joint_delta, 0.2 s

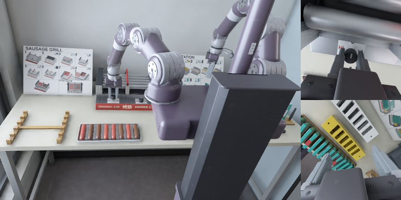R joints 0 32 20 89 0 39 -59, 494 -185 1101, 1 0 -100, 87 -50 1, 94. L joints 21 72 14 60 0 33 -21, 523 368 906, 1 0 -100, 0 -100 0, 29. Torso joints 886. Base. Camera -608 362 1610, 83 -16 -53, -13 -99 10

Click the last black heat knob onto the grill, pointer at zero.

L499522499483500495504490 B500500500
